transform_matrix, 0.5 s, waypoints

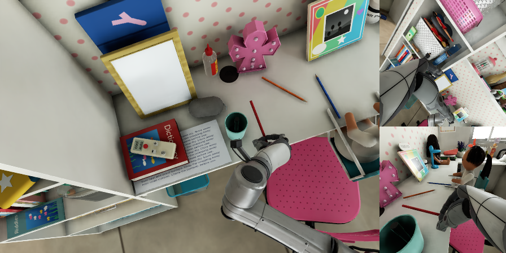R 500 -557 826, 38 -43 -82, -75 -66 0, 0, tips 18 42 122, 20 58 123, 7 47 77, -11 43 69. L 586 11 1406, -17 -97 -18, -96 12 27, 104, tips 9 10 133, 25 -112 135, 7 -113 135, -11 -113 131. Camera 493 -305 1618, 27 -23 -94, -88 -46 -14
right matrix: 0.537 -0.754 0.377 0.500 -0.621 -0.656 -0.429 -0.557 0.571 -0.003 -0.821 0.826; gripper: 0.000; thumb: 0.018 0.042 0.122; index: 0.020 0.058 0.123; middle: 0.007 0.047 0.077; ring: -0.011 0.043 0.069
left matrix: 0.238 -0.956 -0.173 0.586 -0.217 0.121 -0.968 0.011 0.947 0.268 -0.179 1.406; gripper: 0.104; thumb: 0.009 0.010 0.133; index: 0.025 -0.112 0.135; middle: 0.007 -0.113 0.135; ring: -0.011 -0.113 0.131

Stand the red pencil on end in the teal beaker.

right matrix: 0.572 -0.738 0.359 0.501 -0.607 -0.675 -0.419 -0.557 0.551 0.022 -0.834 0.832; thumb: 0.019 0.047 0.120; index: 0.020 0.053 0.121; middle: 0.007 0.047 0.071; ring: -0.011 0.045 0.063
left matrix: 0.238 -0.956 -0.173 0.587 -0.217 0.121 -0.969 0.011 0.947 0.268 -0.179 1.405
